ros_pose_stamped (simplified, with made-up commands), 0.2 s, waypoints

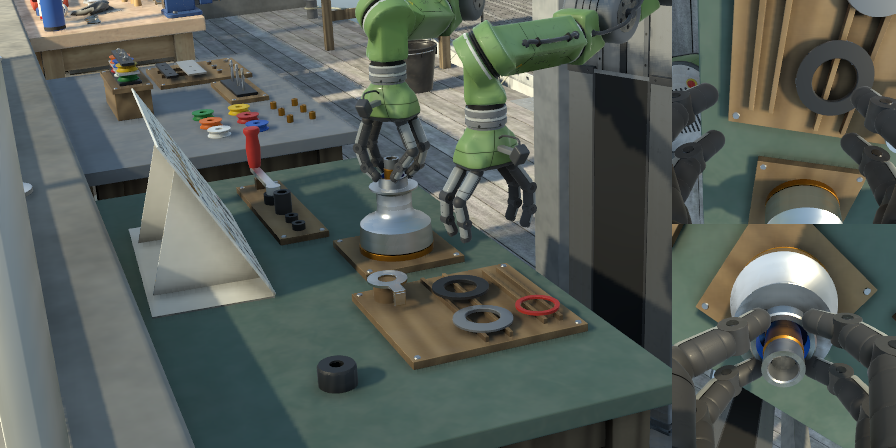R 566 46 144, 3 2 -100, 37 -93 -1, 19, tips 21 -16 144, 18 20 145, -18 21 145, -18 -22 145. L 571 271 112, 0 0 -100, 98 -18 0, 87, tips 19 52 146, 18 -52 147, -18 -52 147, -18 51 147. Base. Camera 1653 1378 686, -55 -76 -34, -79 61 -7
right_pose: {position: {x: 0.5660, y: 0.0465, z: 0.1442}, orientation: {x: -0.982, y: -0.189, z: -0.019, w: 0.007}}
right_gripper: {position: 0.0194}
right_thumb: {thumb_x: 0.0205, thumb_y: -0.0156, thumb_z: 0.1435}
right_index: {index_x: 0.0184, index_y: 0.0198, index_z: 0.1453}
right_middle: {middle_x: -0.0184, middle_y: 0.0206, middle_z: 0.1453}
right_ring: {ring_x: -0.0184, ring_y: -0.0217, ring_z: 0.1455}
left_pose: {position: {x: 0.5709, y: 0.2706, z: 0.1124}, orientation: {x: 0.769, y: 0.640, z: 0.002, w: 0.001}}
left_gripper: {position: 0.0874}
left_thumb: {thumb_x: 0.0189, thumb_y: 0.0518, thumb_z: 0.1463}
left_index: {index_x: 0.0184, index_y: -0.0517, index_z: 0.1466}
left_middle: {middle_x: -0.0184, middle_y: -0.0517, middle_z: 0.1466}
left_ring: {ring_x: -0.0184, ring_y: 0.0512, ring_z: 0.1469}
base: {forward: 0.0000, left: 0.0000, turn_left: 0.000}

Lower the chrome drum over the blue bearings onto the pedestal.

right_pose: {position: {x: 0.5587, y: 0.0421, z: 0.1142}, orientation: {x: -0.982, y: -0.189, z: 0.001, w: 0.002}}
right_gripper: {position: 0.0049}
right_thumb: {thumb_x: 0.0182, thumb_y: 0.0081, thumb_z: 0.1316}
right_index: {index_x: 0.0184, index_y: -0.0202, index_z: 0.1213}
right_middle: {middle_x: -0.0184, middle_y: -0.0193, middle_z: 0.1223}
right_ring: {ring_x: -0.0184, ring_y: 0.0203, ring_z: 0.1215}
left_pose: {position: {x: 0.5734, y: 0.2710, z: 0.1111}, orientation: {x: 0.769, y: 0.640, z: 0.000, w: -0.001}}
left_thumb: {thumb_x: 0.0189, thumb_y: 0.0519, thumb_z: 0.1463}
left_index: {index_x: 0.0184, index_y: -0.0517, index_z: 0.1464}
left_middle: {middle_x: -0.0184, middle_y: -0.0517, middle_z: 0.1465}
left_ring: {ring_x: -0.0184, ring_y: 0.0516, ring_z: 0.1469}
base: {forward: -0.0001, left: 0.0000, turn_left: 0.000}
